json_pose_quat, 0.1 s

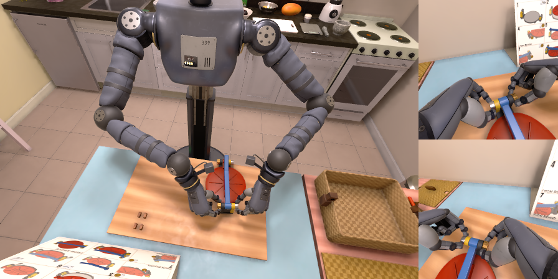R 538 111 72, -23 64 -74, 96 3 -27, 8, tips 16 30 125, 16 61 125, 7 45 63, -10 42 56, -22 42 51. L 534 183 73, -7 -50 -86, -99 -4 11, 6, tips 15 -32 124, 16 -61 125, 7 -45 62, -10 -42 56, -22 -41 51. Camera 811 55 770, -64 1 -77, -5 100 5
{"right": {"position": [0.538, 0.111, 0.072], "rotation": [0.333, -0.682, -0.635, -0.144], "gripper": 0.008, "thumb": [0.016, 0.030, 0.125], "index": [0.016, 0.061, 0.125], "middle": [0.007, 0.045, 0.063], "ring": [-0.010, 0.042, 0.056], "little": [-0.022, 0.042, 0.051]}, "left": {"position": [0.534, 0.183, 0.073], "rotation": [0.214, 0.706, -0.658, 0.148], "gripper": 0.006, "thumb": [0.015, -0.032, 0.124], "index": [0.016, -0.061, 0.125], "middle": [0.007, -0.045, 0.062], "ring": [-0.010, -0.042, 0.056], "little": [-0.022, -0.041, 0.051]}}

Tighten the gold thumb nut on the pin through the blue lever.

{"right": {"position": [0.537, 0.110, 0.069], "rotation": [0.427, -0.697, -0.575, -0.024], "gripper": 0.000, "thumb": [0.016, 0.044, 0.121], "index": [0.017, 0.051, 0.122], "ring": [-0.011, 0.043, 0.055], "little": [-0.021, 0.041, 0.051]}, "left": {"position": [0.533, 0.182, 0.073], "rotation": [0.106, 0.674, -0.684, 0.257], "gripper": 0.000, "thumb": [0.017, -0.049, 0.118], "index": [0.019, -0.044, 0.118], "middle": [0.007, -0.045, 0.063], "ring": [-0.010, -0.042, 0.057], "little": [-0.021, -0.041, 0.052]}}
